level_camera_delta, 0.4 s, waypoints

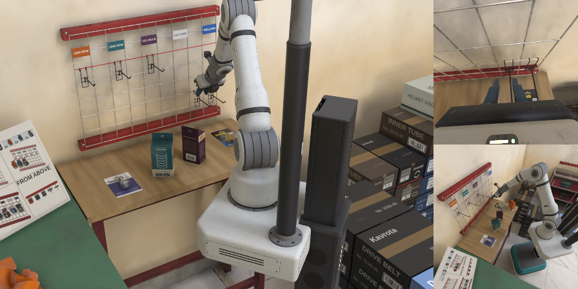R -66 816 1902, -35 75 56, 86 2 52, 28. Camera 1018, 0 48 87, 100 1 0

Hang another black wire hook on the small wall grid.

R509512506501501499500
